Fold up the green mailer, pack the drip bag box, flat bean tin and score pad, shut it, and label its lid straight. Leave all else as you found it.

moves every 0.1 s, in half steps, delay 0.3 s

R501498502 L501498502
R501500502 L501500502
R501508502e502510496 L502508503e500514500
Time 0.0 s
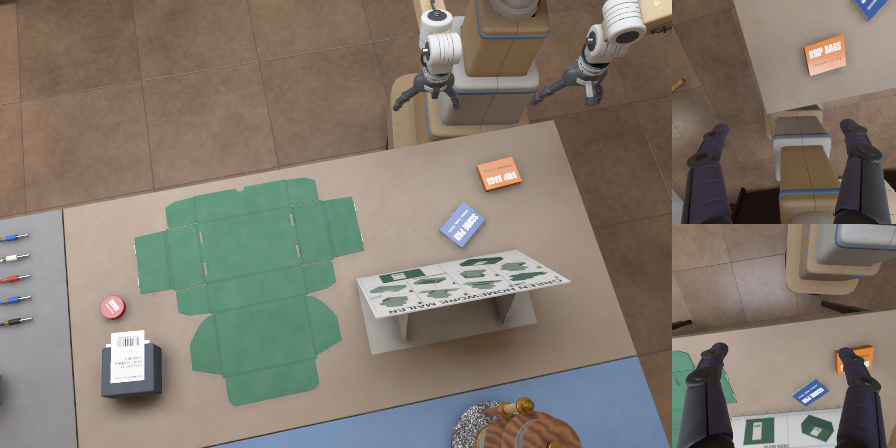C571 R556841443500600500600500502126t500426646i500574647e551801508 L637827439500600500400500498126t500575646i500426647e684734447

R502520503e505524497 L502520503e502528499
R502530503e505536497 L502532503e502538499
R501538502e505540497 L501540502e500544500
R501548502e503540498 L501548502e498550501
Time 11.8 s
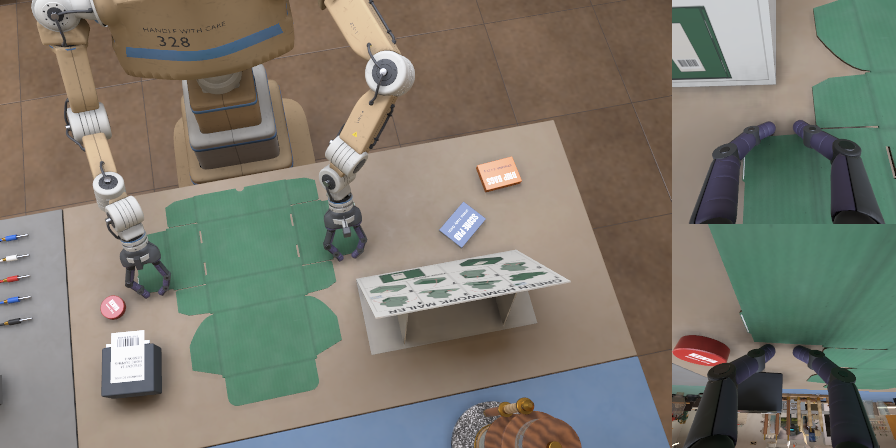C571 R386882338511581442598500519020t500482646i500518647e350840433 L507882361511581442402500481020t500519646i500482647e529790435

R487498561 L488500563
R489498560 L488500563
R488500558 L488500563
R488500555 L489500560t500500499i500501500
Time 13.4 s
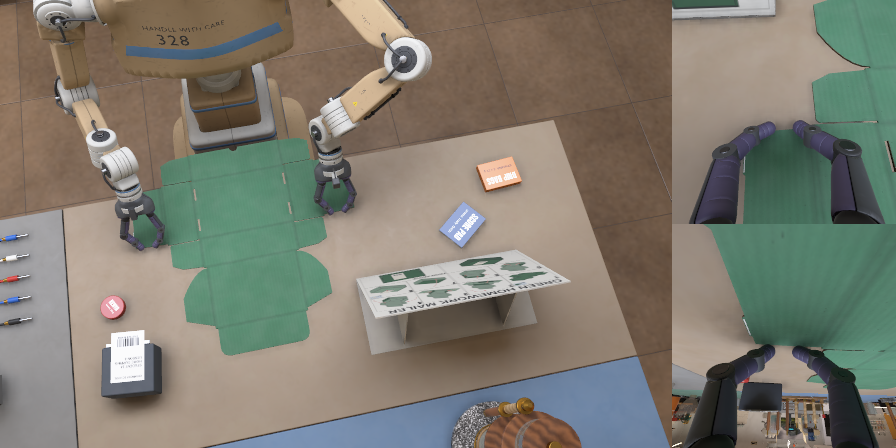C571 R380882368511581443598500519019t500482646i500517647e337848458 L501882392511581443402500480019t500518646i500482646e538790445

hold
hold
hold
Li500500501
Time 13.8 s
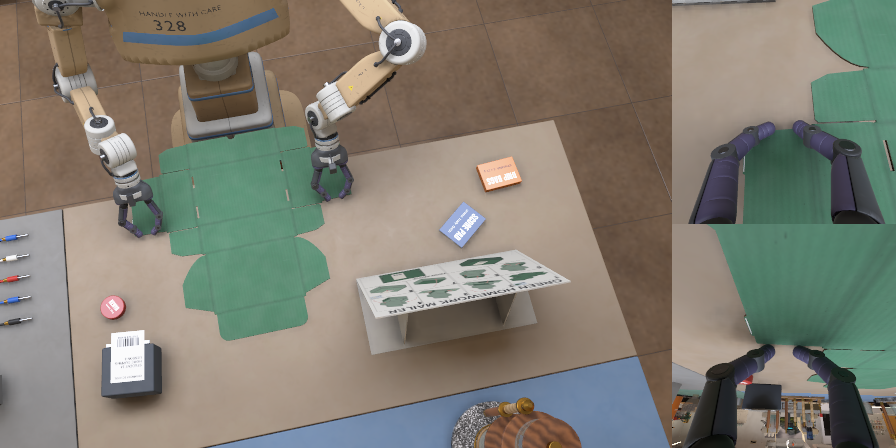C571 R378882376511581442598500520020t500481646i500518647e335848464 L499882400512581442402500480020t500518646i500482646e536791452

hold
hold
hold
hold
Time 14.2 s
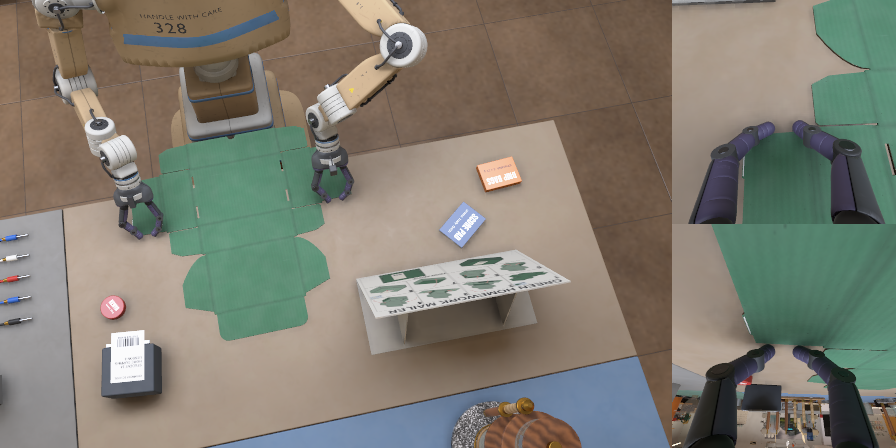C571 R379882375511581443598500520020t500481646i500518647e335848464 L500882400512581443402500480020t500518646i500482647e536791453

Re488494488
Re473488474
Re469484467
Re473482465
Re472480461
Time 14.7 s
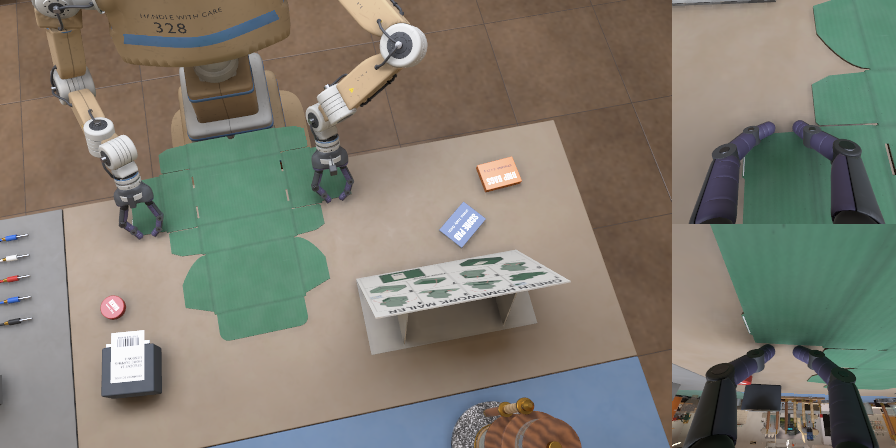C571 R379882375511581442598500520020t500481646i500518647e334847463 L500882400512581443402500480020t500518646i500482647e536791452

R501498502e472476456
Re473472453 Li500500499
Re475466452
Re475462450
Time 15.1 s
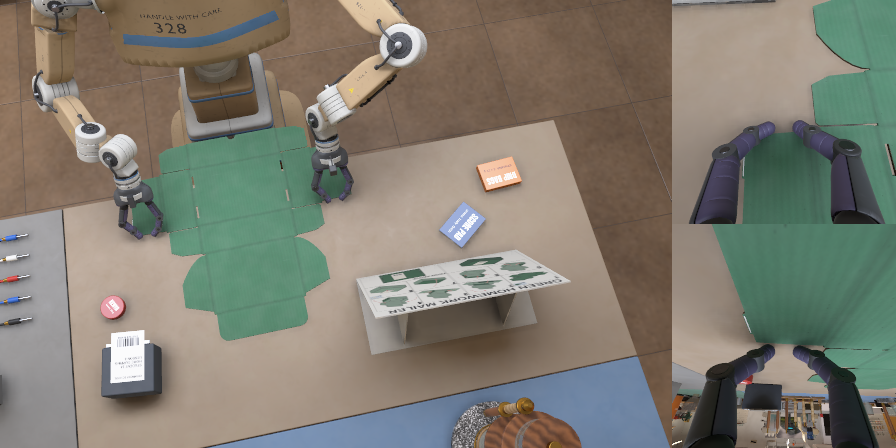C571 R378882375511581442598501519020t500481646i500518647e326843456 L499882400512581443402500480020t500518646i500482647e536791452

Re476458447
Re479452445
Re483450447 L499496503t500504501i500497501
R501476502502498499500e498464457 L495472507502498503500t500514500i500487501
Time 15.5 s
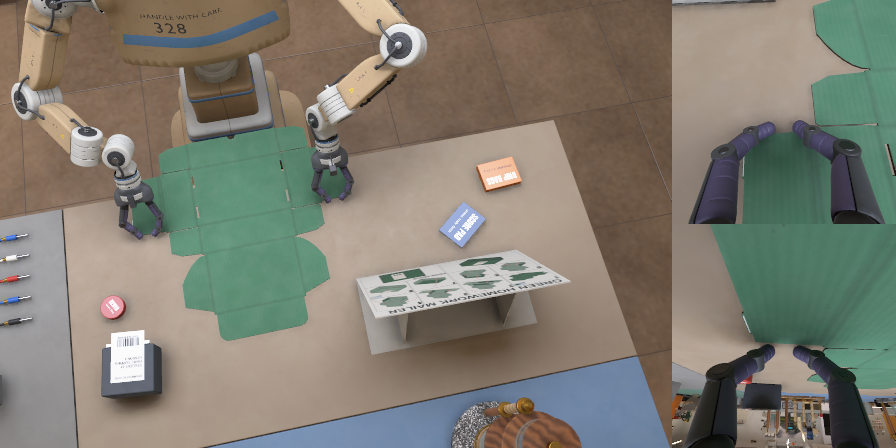C571 R379882375511581442598501519020t500481646i500518647e319835446 L499882400512581443402500480019t500518646i500482646e536791452

R506448503502494499500e516476460 L486438515503492510500t500513500
R520444502503484501500 L470440529508484521500t500509500
R536462498503474501500 L455468542512476532500
R549480497503466501500 L447488552513470539500
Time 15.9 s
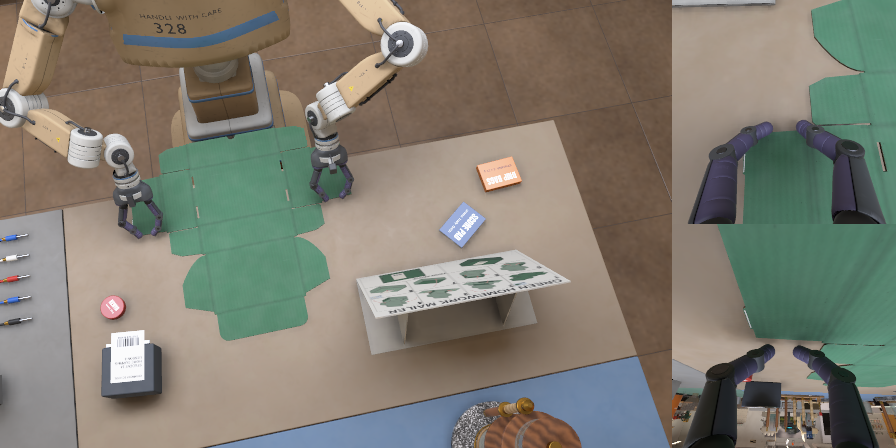C571 R379879375512581442598500520020t500481646i500518647e315826435 L499879401511582443402498479033t500526646i500476647e537789453

R554490497504462502500 L442496555514470540500
R555494498504462502500 L442498555514470540500
R555496498503460501500 L443500557515470542500
R555496498502460499500 L443500557515470542500
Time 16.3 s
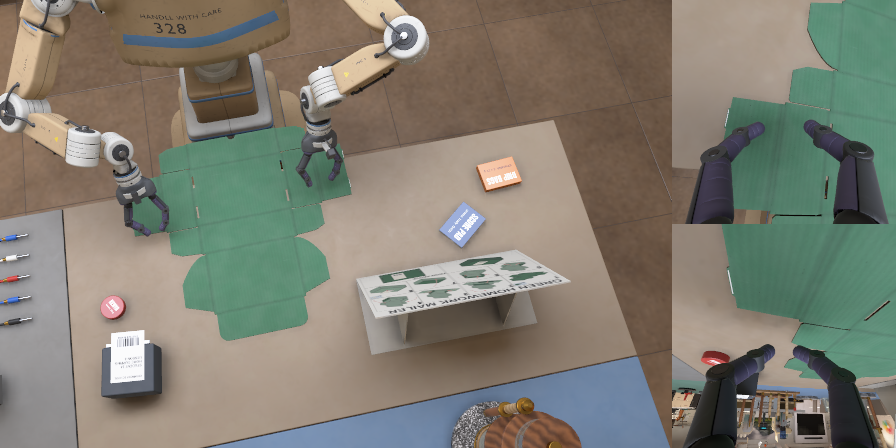C571 R387873375523582447592500540020t500481646i500518647e319823430 L489873410500587451411477461045t500531646i500469647e538786453

R555494498502460499500 L442500555515470542500
R554496497503460501500 L442500555515472542500e517524525
R555496498503460501500 L443500557514472543500e519530533
R555496498501462502500 L443500557514470543500
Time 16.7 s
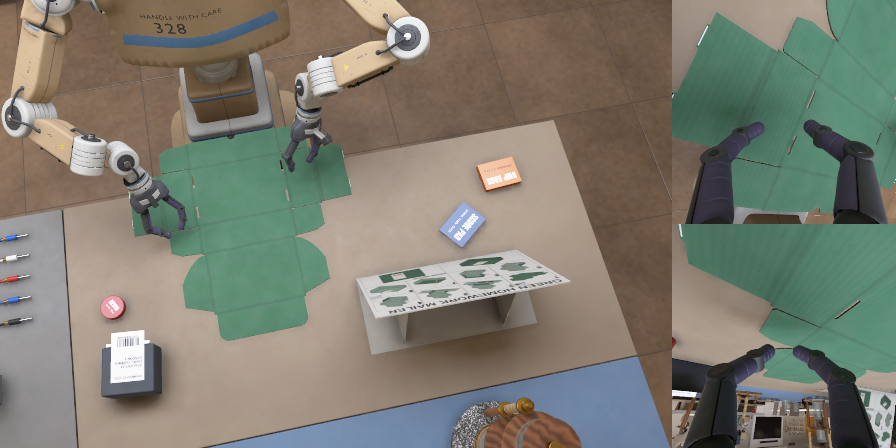C571 R400873374536583458576500565020t500481646i500518647e324822426 L476873422483589458433458439046t500531646i500469647e539790455

R552496498501462502500 L443500557514470543500
R555496498503460501500 L441500558514470543500
R555496498503462501500 L442500555514472543500
R554496497503462501500 L440500556514472543500
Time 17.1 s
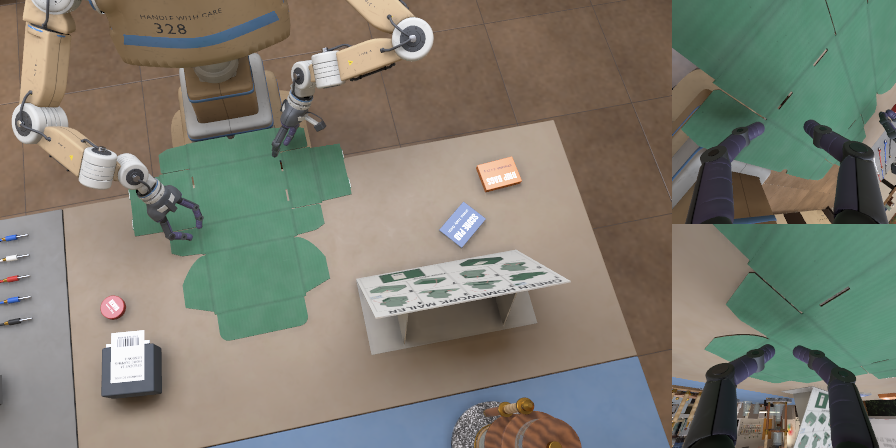C571 R412872373545584471554500584020t500481646i500518647e332819421 L463874433464585462463449422046t500531646i500469647e542796461

R554496497503462501500 L443500557514472543500
R538496498500472500500 L460500539508478530500
L485500518501490513500
hold
